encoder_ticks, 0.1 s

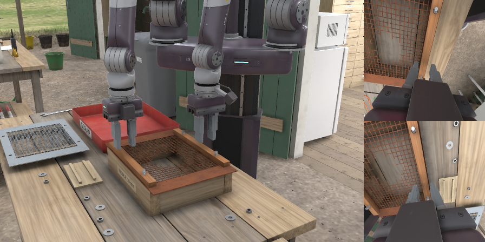R joints 1 44 19 102 1 14 -47, 435 -196 124, 1 0 -100, 71 -70 1, 31. L joints -35 28 43 98 0 11 -100, 332 4 123, 1 -1 -100, -71 70 -1, 31. Torso joints 882. Base. Camera 1310 212 532, -90 -26 -34, -27 96 0
2065,2546,2266,3213,2054,2207,1510,31,1653,2367,2534,3158,2048,2174,912,31,882,0,0,2048

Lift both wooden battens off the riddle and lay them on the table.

2064,2576,2273,3191,2055,2192,1509,31,1653,2399,2542,3136,2050,2156,911,31,882,0,0,2048
